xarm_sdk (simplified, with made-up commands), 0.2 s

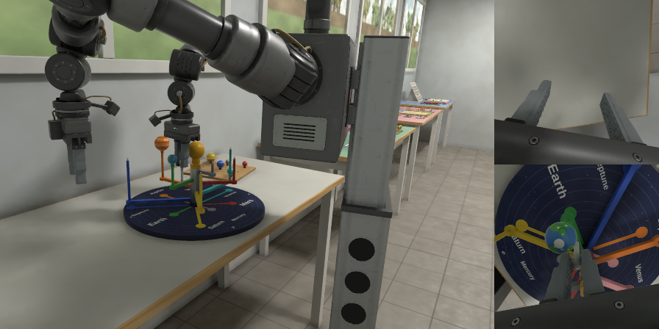R 419 1 171, 1 0 -100, 92 -39 0, 14. L 472 371 231, 0 0 -100, -77 64 0, 65. Base. Camera -93 995 469, 29 -92 -26, -95 -30 3
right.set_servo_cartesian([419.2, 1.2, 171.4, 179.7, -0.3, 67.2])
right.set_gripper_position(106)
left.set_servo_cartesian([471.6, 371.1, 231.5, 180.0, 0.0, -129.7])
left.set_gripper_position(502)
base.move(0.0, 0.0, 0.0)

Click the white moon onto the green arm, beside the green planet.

right.set_servo_cartesian([419.2, 0.5, 172.3, 180.2, 0.2, 67.2])
right.set_gripper_position(191)
left.set_servo_cartesian([473.5, 371.4, 231.0, 179.9, -0.1, -129.7])
